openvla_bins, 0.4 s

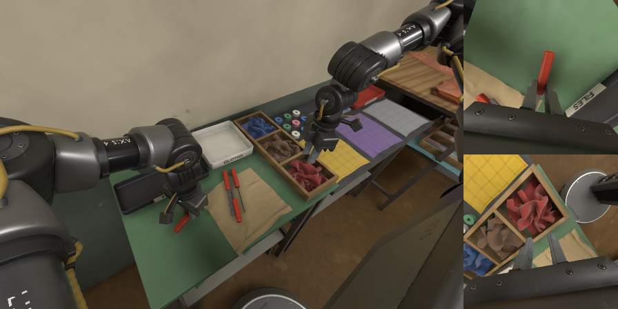R 243 3 654, -4 68 74, 13 73 -67, 29. L -124 171 611, -5 67 74, -85 -42 33, 15. Base. Camera 615, 5 -67 -74

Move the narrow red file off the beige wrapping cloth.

128 128 128 128 128 128 66 98 143 112 126 158 162 16 128 128 128
